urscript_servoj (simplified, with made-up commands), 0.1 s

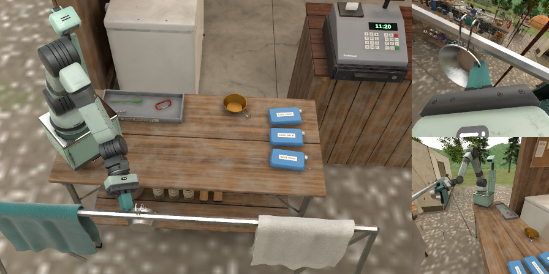R joints 4 21 2 123 -147 42 -46, 583 -135 409, 88 -40 -27, -26 -87 42, 2. Camera 1182 -357 1610, -44 40 -80, 66 75 0
servoj([0.0772, 0.3660, 0.0427, 2.1430, -2.5621, 0.7390, -0.8102])
rq_move(250)

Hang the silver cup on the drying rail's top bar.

servoj([0.0914, 0.3962, 0.0430, 2.1267, -2.5905, 0.7473, -0.7896])
rq_move(255)
